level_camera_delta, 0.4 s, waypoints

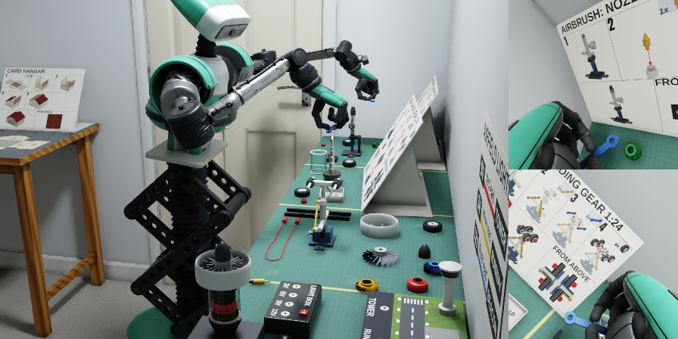R 201 384 1605, -1 100 1, 100 1 0, 0, tips 17 36 107, 19 55 108, 6 46 62, -10 43 56, -22 42 51. L 419 430 2273, 1 100 -1, -87 1 -49, 0, tips 17 -35 106, 19 -55 108, 6 -45 62, -10 -42 56, -22 -42 51. Base. Camera 617, -1 29 96, 100 2 0

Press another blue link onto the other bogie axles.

R500492500t500505497i501495497m500500500r500499501l500500500 L471442432500533500500t500495498i501503498m500501501r500500500l500500500 B500500500
